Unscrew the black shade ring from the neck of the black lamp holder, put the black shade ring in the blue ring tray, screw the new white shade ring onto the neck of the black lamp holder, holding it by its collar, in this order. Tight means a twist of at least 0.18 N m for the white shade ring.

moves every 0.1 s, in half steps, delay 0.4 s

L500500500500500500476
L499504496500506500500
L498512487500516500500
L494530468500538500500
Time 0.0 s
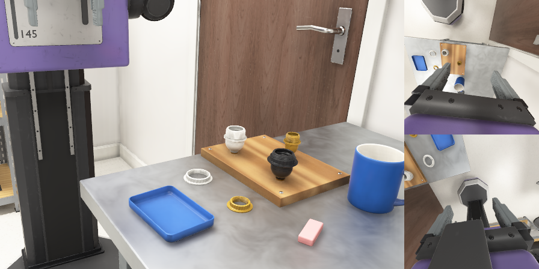C521 R443519422500600500413500451094e362459404 L548495472500600500587500549094e465443487

L491548448500562500500
L489568428500586500500e502508482
L487582411500606500500e508512477
L486594402500620500500e514514473
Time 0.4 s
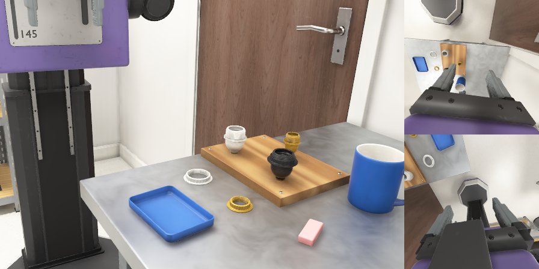C521 R443519422500600500413500451094e362459404 L548496470500600500591500543070e465443486

L484598395500626500500e520516473
L482600394498628499500e527518471
L482600394498628499500e544512484
L483600392498630499500
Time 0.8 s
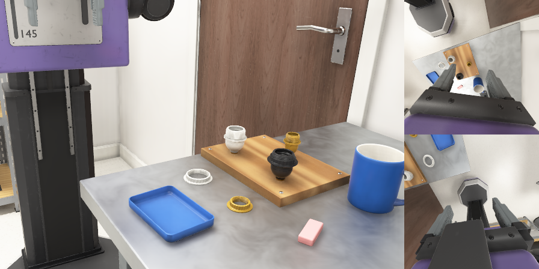C521 R443519422500600500413500451094e362459404 L546508457500600500600500491070e466445483

L485600393498630499500
L485600393498630499500
L485600393498628499500
L484600395498628499500e556550456
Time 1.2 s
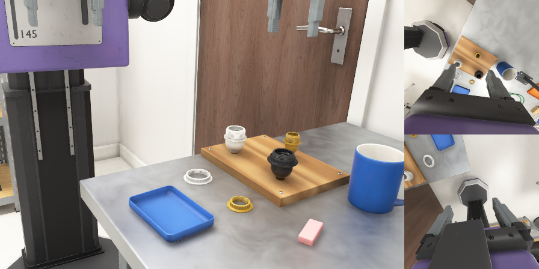C521 R443519422500600500413500451094e362459404 L543524441500600501570501428070e473447480

L485598399498626499500e555556452
L487594411498618499500e550558456
L489588428498608499500e545554463
L492574451498586499500e537544473
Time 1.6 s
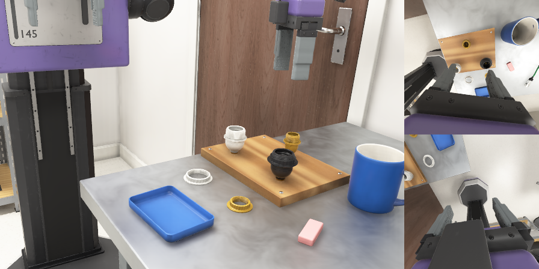C521 R443519422500600500413500451094e361459404 L541540424500600501505501400070e483453474

L495558471498564499500e527532484
L498536487498538499500e518518491
L501520496498520499500e510508497
Le503502499
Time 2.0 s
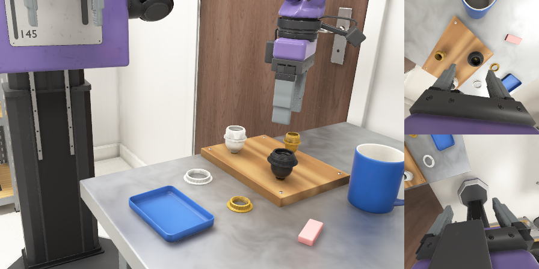C521 R444519422500600500413500451094e361459404 L539555411500600501446501416070e490462467

hold
hold
hold
L500508500500502500494
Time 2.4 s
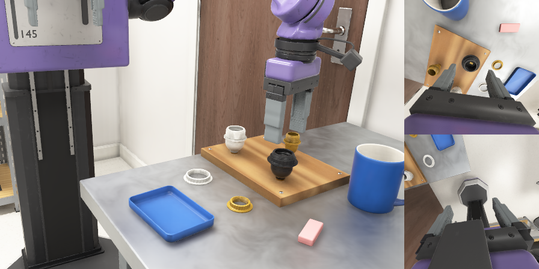C521 R443519422500600500413500451094e362459404 L539560409500600500432500426070e492464466

L499516502500506500500
L501532503500510500500
L501542503500514500500
L503546503500512500500
L501544503
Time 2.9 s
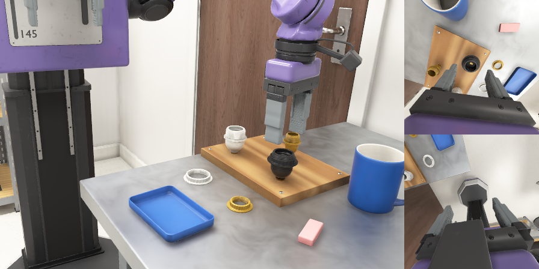C521 R443519422500600500413500451094e362459404 L539560409500600500432500427064e492464466

L501534503e517514500
L500524500e518510502
hold
hold
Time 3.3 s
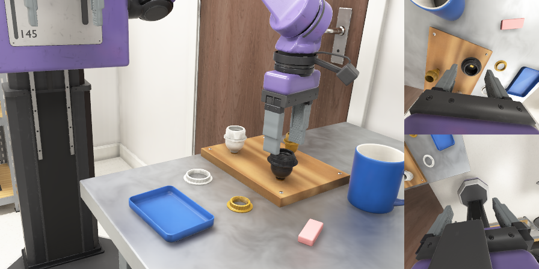C521 R443519422500600500413500451094e362459404 L539567410500600500427500432064e495467465

hold
hold
L500500500500500500466
hold
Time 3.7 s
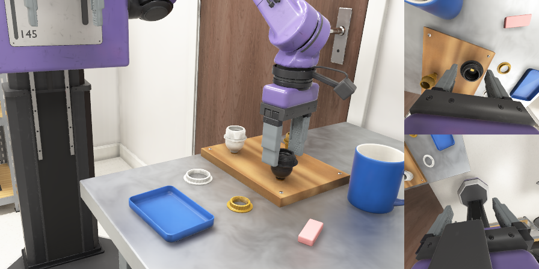C521 R444519422500600500413500451094e362459404 L539571410500600500427500432064e497469465

hold
hold
L500500500500490500500
L500500500500472500500
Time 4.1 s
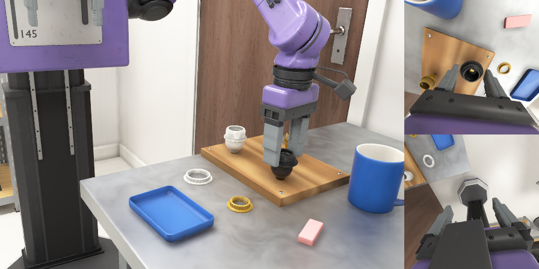C521 R443519422500600500413500451094e362459404 L539571410500600500427500432044e497469465

L500500500500438500500
L500500500500396500500
L500498500500362500500e462508476
L500498500500346500500
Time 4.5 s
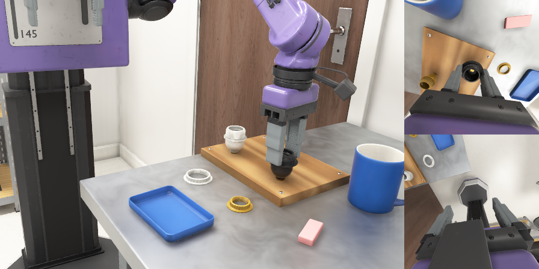C521 R443519422500600500413500451094e362459404 L539571410500600500429500429044e497469465

L500498500500340500500
L500498500500340500500e460514475
L500498500500340500500
L500498500500340500500e475508487
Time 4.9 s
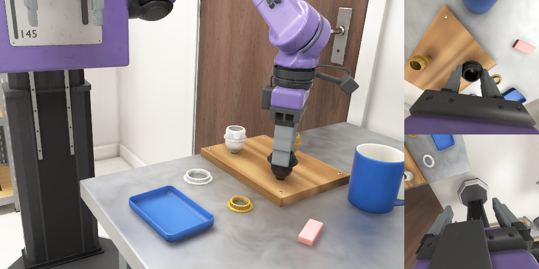C521 R444519422500600500413500451094e362459404 L539571410500600500486500401044e492470462

L500498500500340500500e487504493
L500498500500338500500e494502498
L500498500500338500500e498500499
L500498500500338500500e501498503
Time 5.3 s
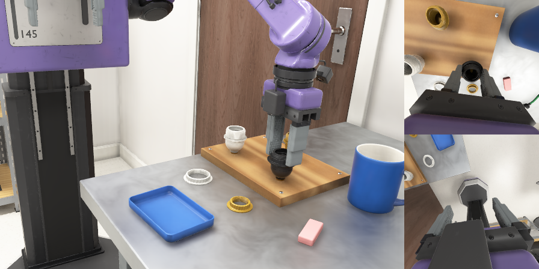C521 R444519422500600500413500451094e362459404 L539571410500600500568500426044e486472458

L500498500500340500500e502498501
L500498500500340500500e502498501
L500498500500340500500e500500500
L500498500500338500500e498500499
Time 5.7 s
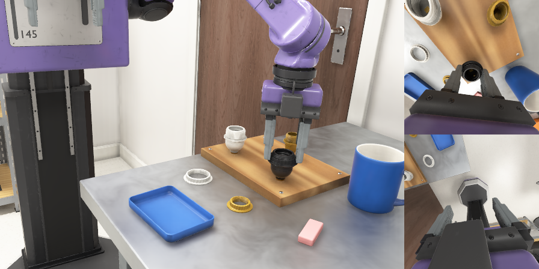C521 R443519422500600500413500451094e362459404 L539570410500600500600500507044e486472458

L500498500500338500500e500500500
L500498500500338500500e502498501
L500498500500340500500
L500498500500340500500e500500500
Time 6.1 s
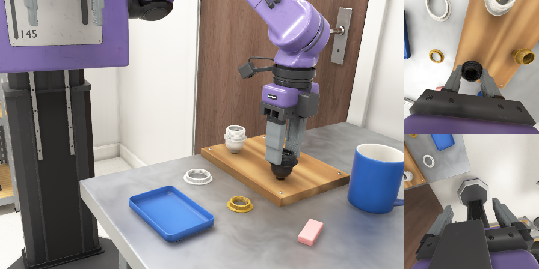C521 R443519422500600500413500451094e362459404 L539570410500600500558500582044e486472458

L500498500500340500500e500500500
L500498500500338500500e504498501
L500498500500338500500e502498501
L500498500500338500500
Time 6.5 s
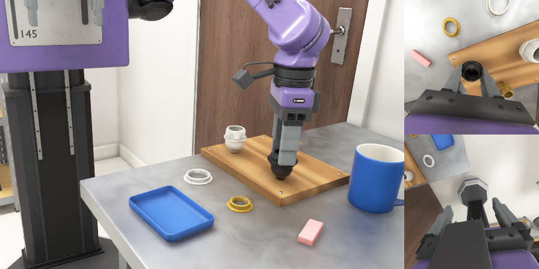C521 R443519422500600500413500451094e362459404 L539570410500600500473500596044e485472458

L500498500500366500513
L500498500500414500500
hold
hold
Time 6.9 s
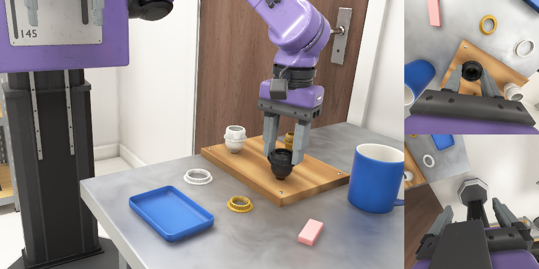C521 R444519422500600500413500451094e362459404 L539570410500600500408500539044e486472458

L500500500500522500500
L500500500500570500500
L500500500500614500500
L500500500500640500500
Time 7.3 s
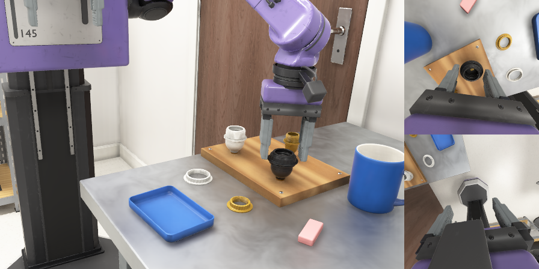C521 R443519422500600500413500451094e362459404 L539570410500600500400500503057e484472457

L499500502500650500500
L500500500500652500500
L500498500500654500500
L500498500500654500500
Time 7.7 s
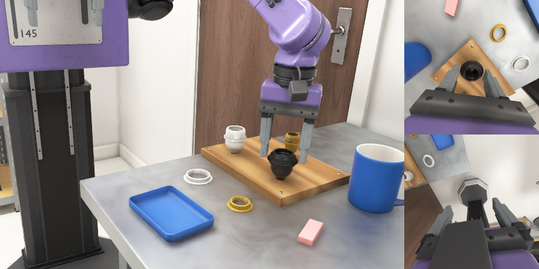C521 R443519422500600500413500451094e362459404 L539570410500600500413500549057e487471459

L500500500500654500500
L500500500500652500500
L500500500500652500500
L500498500500652500500
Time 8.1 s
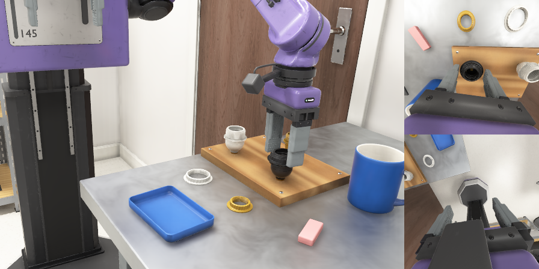C521 R443519422500600500413500451094e362459404 L539570410500600500479500598057e493469463

L500500500500654500500
L500500500500654500500
L500500500500652500500
L500500500500652500500
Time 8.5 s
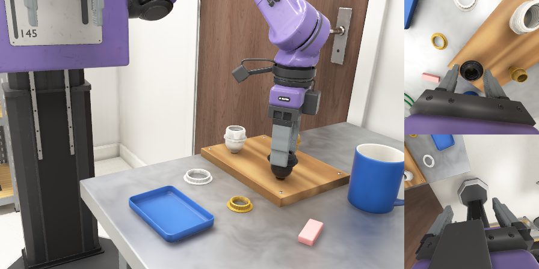C521 R443519422500600500413500451094e362459404 L539570410500600500559500581057e499468467

L500500500500652500500
L500500500500652500500
L500500500500652500500
L500498500500652500500
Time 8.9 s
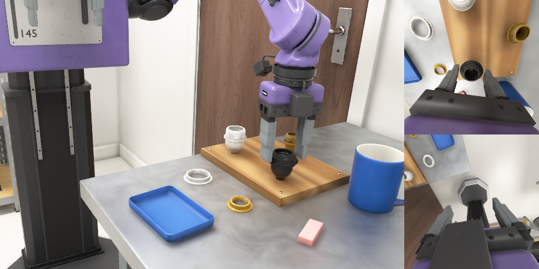C521 R443519422500600500413500451094e362459404 L539570410500600500600500509057e507469472

L500500500500654500500
L500500500500654500500
L500500500498652499500
L500500500498652499500
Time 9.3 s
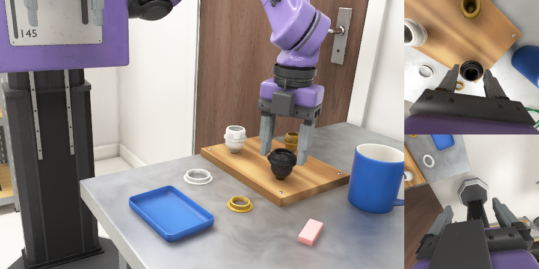C521 R443519422500600500413500451094e362459404 L539570410500600500572500431057e514471477

L500500500498652499500
L500500500500652500500
L500500500500628500500
L500498500500582500500
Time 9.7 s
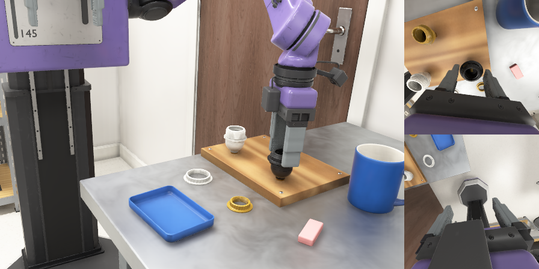C521 R443519422500600500413500451094e362459404 L539570410500600500496500400057e521476482

hold
hold
hold
hold
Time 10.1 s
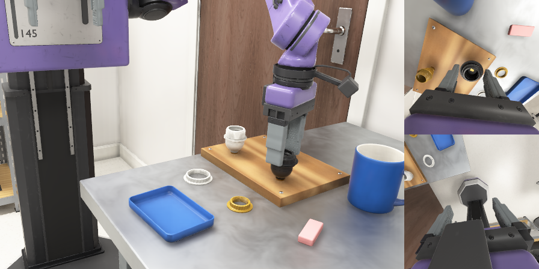C521 R444519422500600500413500451094e362459404 L539570410500600500430500429057e525480485

L500500500500500500473
hold
hold
hold
L500500500500492500500
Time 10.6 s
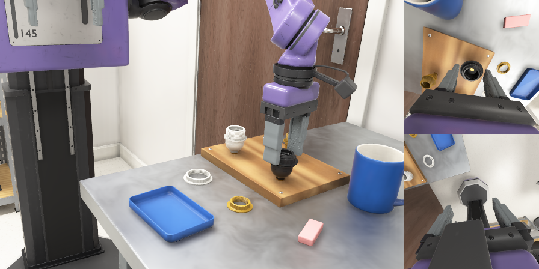C521 R443519422500600500413500451094e362459404 L539570410500600500427500432057e525480485

L500500500500450500500
L500500500500402500500
L500500500500362500500e472472482
L500500500500346500500
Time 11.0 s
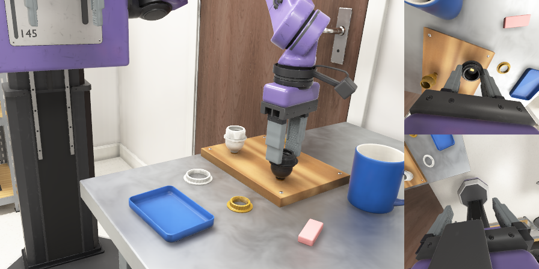C521 R443519422500600500413500451094e362459404 L539570410500600500427500432044e525480485

L500500500500340500500
L500500500500340500500
L500500500500338500500
L500500500500338500500
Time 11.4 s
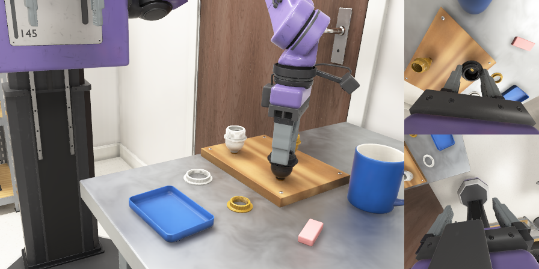C521 R443519422500600500413500451094e362459404 L539570410500600500480500402044e522477483

L500500500502338501500
L500500500502340501500
L500500500502340501500
L500500500502338501500
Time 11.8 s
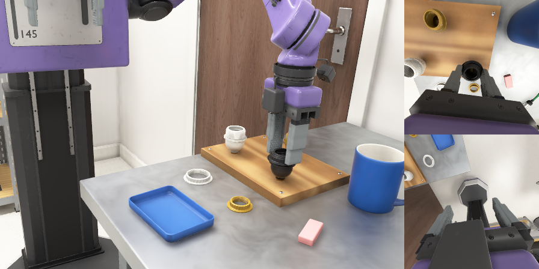C521 R443519422500600500413500451094e362459404 L539570410500600499564500423044e515472478

L500500500502338501500
L500500500500338500500
L500500500500340500500
L500500500500338500500
